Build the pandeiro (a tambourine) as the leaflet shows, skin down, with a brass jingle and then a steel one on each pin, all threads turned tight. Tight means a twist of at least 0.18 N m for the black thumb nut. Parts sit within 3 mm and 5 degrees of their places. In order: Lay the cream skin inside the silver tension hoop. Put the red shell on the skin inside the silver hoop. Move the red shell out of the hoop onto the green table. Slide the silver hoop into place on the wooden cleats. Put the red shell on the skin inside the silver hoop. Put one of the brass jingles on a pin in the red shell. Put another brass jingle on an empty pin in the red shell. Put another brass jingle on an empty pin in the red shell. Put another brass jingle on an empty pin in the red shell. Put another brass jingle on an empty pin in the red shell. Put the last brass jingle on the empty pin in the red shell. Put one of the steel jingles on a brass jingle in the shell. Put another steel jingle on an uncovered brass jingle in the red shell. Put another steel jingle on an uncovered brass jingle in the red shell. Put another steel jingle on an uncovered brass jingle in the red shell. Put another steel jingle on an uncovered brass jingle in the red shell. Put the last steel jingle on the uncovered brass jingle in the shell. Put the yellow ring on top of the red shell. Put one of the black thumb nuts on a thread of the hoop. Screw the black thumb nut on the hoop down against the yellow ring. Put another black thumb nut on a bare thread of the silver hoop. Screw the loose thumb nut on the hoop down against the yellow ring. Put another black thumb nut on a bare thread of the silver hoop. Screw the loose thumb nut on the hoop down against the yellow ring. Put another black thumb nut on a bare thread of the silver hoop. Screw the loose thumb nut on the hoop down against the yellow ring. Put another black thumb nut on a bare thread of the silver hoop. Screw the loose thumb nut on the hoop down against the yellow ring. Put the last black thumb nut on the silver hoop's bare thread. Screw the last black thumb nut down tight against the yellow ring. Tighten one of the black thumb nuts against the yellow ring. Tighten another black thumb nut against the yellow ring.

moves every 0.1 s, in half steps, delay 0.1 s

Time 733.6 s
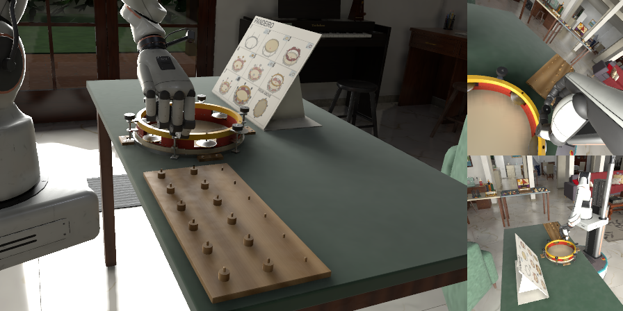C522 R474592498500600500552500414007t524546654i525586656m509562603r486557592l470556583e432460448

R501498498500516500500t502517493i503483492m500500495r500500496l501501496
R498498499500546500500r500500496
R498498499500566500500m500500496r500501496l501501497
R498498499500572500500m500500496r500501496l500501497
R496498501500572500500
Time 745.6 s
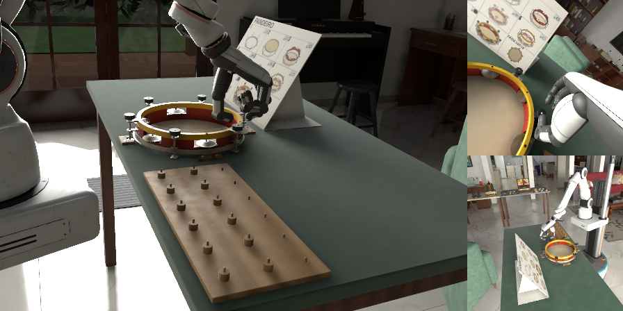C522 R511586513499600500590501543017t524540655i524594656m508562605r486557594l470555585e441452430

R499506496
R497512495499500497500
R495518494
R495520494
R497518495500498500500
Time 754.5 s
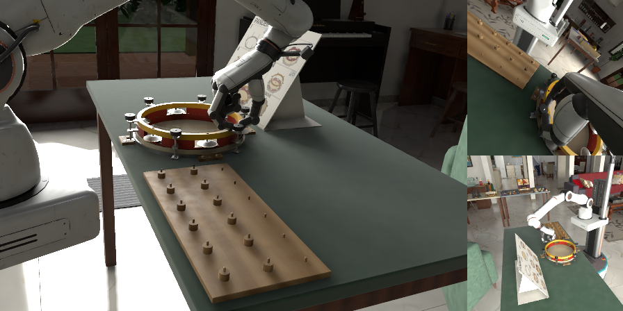C522 R508592515499600499407499462005t519547654i526583655m509564589r486561579l469560572e472496459

R505498489t503504499i500497499
R506498487502500501500t500499500i500500499
R505498489502496501500t501499500i500501500
Rt502498500i500501500
R504500493501492498500t503498499i500501499
R502500492501486498500t503495501i499506499m500499503r500499502l500499502
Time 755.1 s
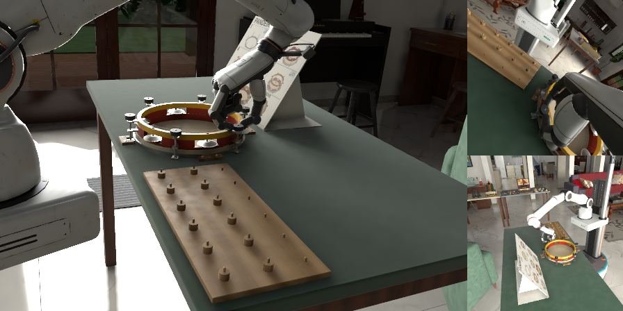C522 R509592514499600499408499460010t518544654i525586656m509564589r486561579l469560572e472496458

R499498496500474500500t504494502i499508500m500499508r500496504
R499498497500458500500t504496501m500497511r500497509l501497507
R497500497500432500500t503499499m500498510r500499506l502496506
R497500497500410500500t502501499i500500501m500500508r500500504l501498507
R497498497498402499500m500501505r500500503l501499505
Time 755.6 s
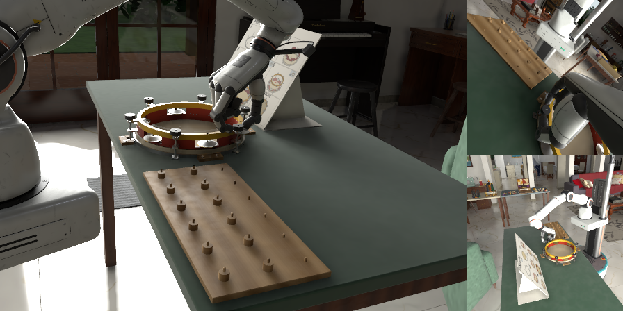C522 R509592513499600501434500425017t523539655i524594656m509561601r486557587l470556579e467496463

R497498495499398497500t501501500m500501503l500501504
R497496495499398497500r500500503l500500503
R497496495497406497500m500500501r500500503
R499496497496440499500r500500503
R498496499498480499500r500500503l501500501
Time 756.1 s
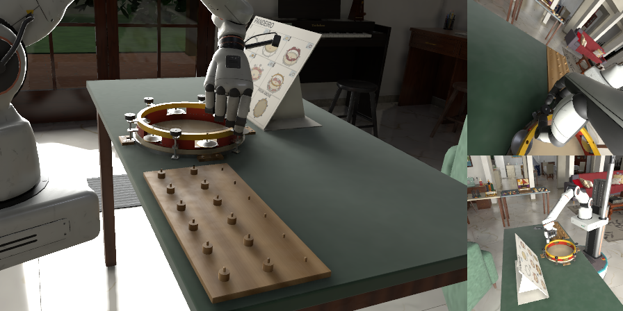C522 R509592512499600500518500402017t524540654i524594657m509562605r486557592l469556584e454482462

R501498498
Rr500500501
Rt500502500i500497500
Rt500505500i500495500
Ri500495500
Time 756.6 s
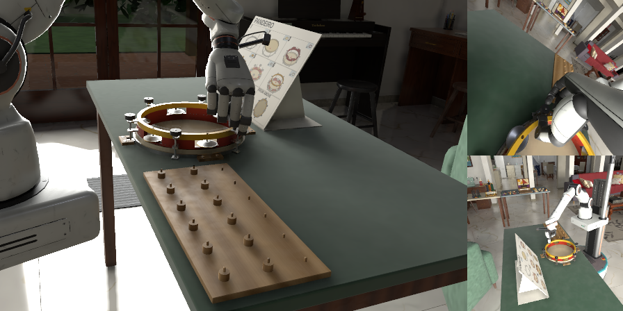C522 R509592512500600499521499402015t524541654i524592657m509562605r486557594l470556585e453482462

Ri501494500
Rt500498500i501494500
Ri500499499
Rt501504498i501494497m500500498r500500498l500500498
Rt501512495i502488493m500500495r500500496l501500496
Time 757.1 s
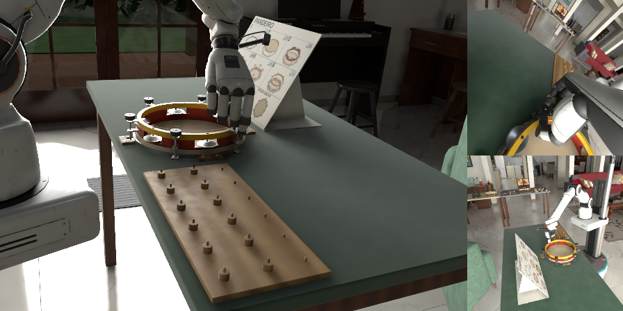C522 R509592512500600499521499402011t524542655i525587657m509562605r486557594l470556585e453482462

Rt502517493i503483491r500500496
Rm500500495r500500496l501501496
R501496498500506500500t502516494i503483492m500500496r500500496l501501496
R500496500500530500500t502514495i503485493m500500496r500500496
R502496501500558500500t502513495i502487494m500500496r500501496l500501497
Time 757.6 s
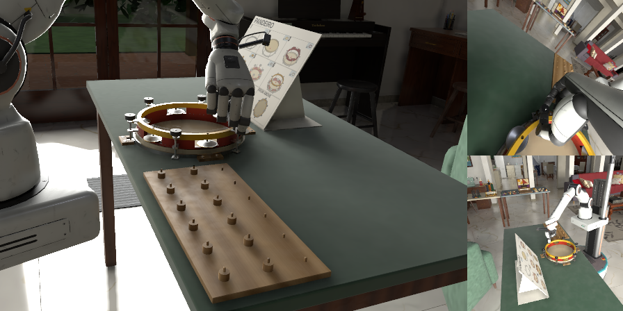C522 R509592512500600499516499401007t524545654i525585656m509562598r486557587l470557579e455484463

R502498501500570500500i503486493m500500496r500501496l500501497
R503498499500572500500t505515494i503485493m500500496r500501496l500501497
R501498498502574501500t505516493i503485492m500500496r499501496l500501497
R503498497502574501500i502485493m500501497l500501497
R503498497502574501500t507516493m500501497r499502498
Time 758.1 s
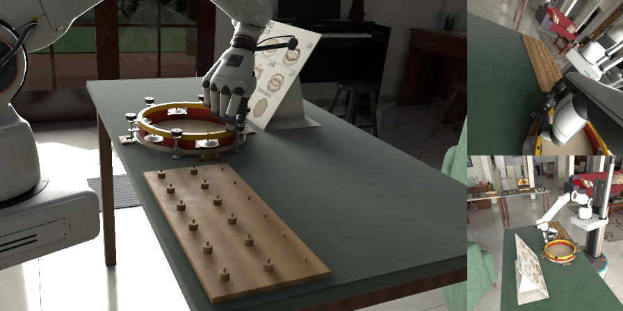C522 R509592513500600499453499412006t520546654i526584655m509562591r486558581l470558574e465496464

R503498497502568501500
R508496494502542501500t508516493i502488494m500502499r500502499l500501499
hold
hold
R507498492t507511495i501492496
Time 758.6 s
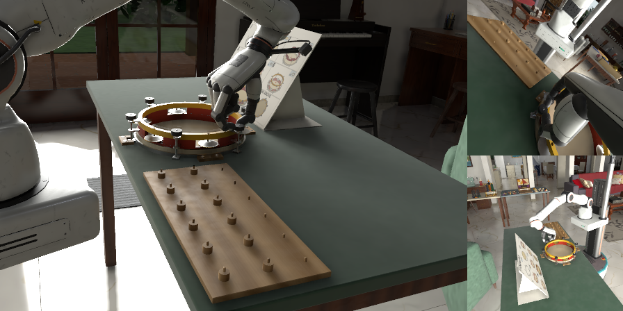C522 R508592514500600499423499437004t519547653i526581655m509564589r486560580l469560572e469498462

R507498492502498501500t503504499i501497499m500499500
R507498492502496501500t500499500i500501500
R507498492502496501500t500498500
R505498491502492501500t501498500i500501500
R504498493500486500500t502498500i500501500
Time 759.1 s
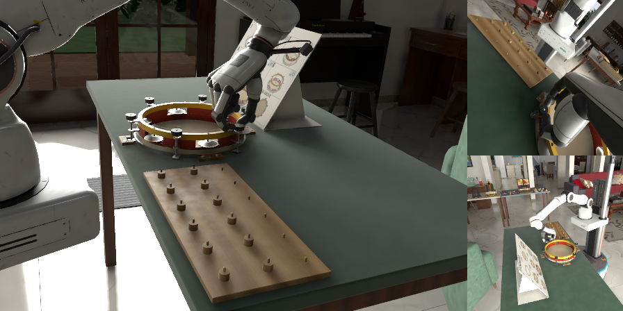C522 R509592514499600499425499434007t517545654i526584656m509564589r486560580l469560572e469498462

R502498494500474500500t502495500i499506500m500500502r500499502l500499502
R502500494500460500500t505493501i499510500m500499508l501497504
R499500496500438500500t506493501i499510500m500499508r500498508l501497508
R497498497500420500500t504498501i499505501m500500509r500499506l501499504
R497496495499414497500t502502500i500500501m500500508r500499504l500499502
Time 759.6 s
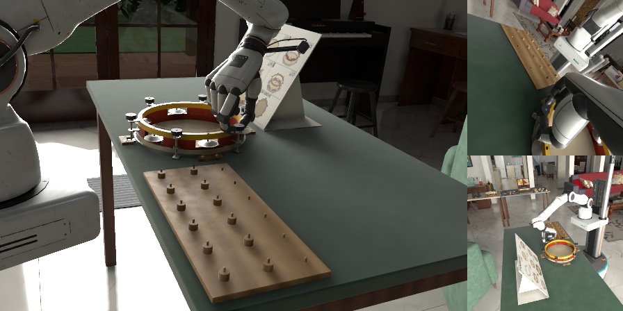C522 R509592513499600500457500410020t523537655i524595656m509562597r486558585l469557578e463493464

R497498495499414497500m500499507r500500503l500500502
R499498496498412499500i500499500
R499496496498418499500m500500502r500500503l501500502
R499496497501450498500r500500503l501500502
R499498497501484498500r500500503l501500502
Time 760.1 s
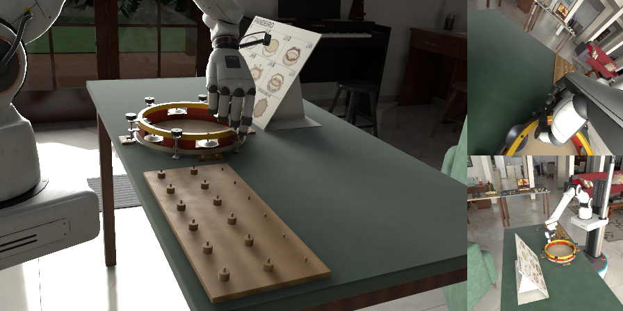C522 R509592513499600499533500406017t524540654i524594657m509562605r486558590l469556581e451479461

Rr500500503l500500502
Rr500499502l500500502
Rt500502500i500498500l501499502
R503498499t500503499i500497499l501499501
R507498498t500501500i500498500
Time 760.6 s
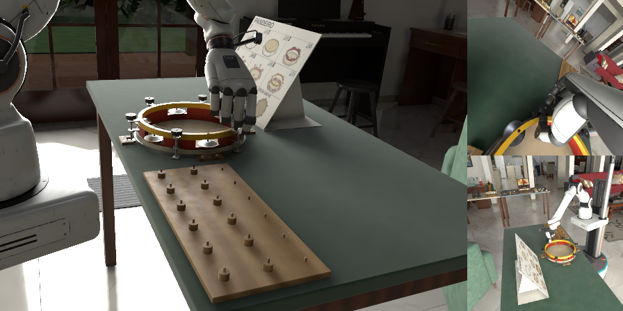C522 R509592513500600499536499407015t524541654i524593657m509562605r486557594l470556584e451479461

R505498497501500498500t500502499i500497499m500500499r500500499
Rt500500501i500500501m500500501r499500500
hold
Ri500501500r500500501
Rt500502500i500497500
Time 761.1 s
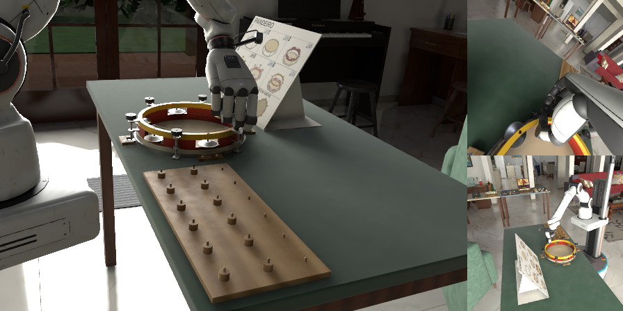C522 R510592513501600499536499407013t524542655i525592657m509562606r486557594l470555584e451479461

Rt500505500i501494500
hold
Ri501494500
Rt500501498i500496498m500500499r500500499
Rt501508496i501490495m500500496r500500496l500501497
Rt502515493i503485491m500499495l501500496
Rt502516492i503484491m500500495r500500496l501501496
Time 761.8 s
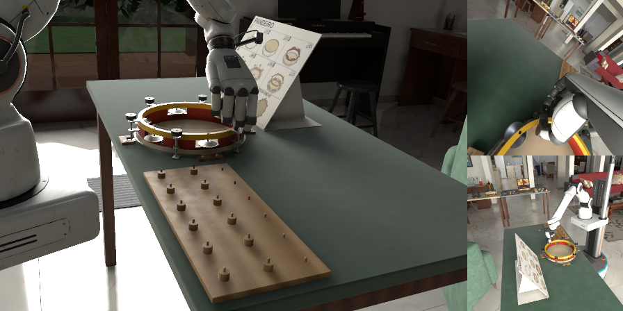C522 R510592513501600499536499407007t524546654i525586657m509562603r486557592l470556582e451479461

R501498498500504500500t502517493i503483492m500500495r500500496l501501496
R501496498500524500500m500500495r500500496
R500496500500546500500m500500496r500501496l500501497
R498498499500558500500m500500496r500501496l500501497
R498498499502558501500m500500496r500501496l500501497
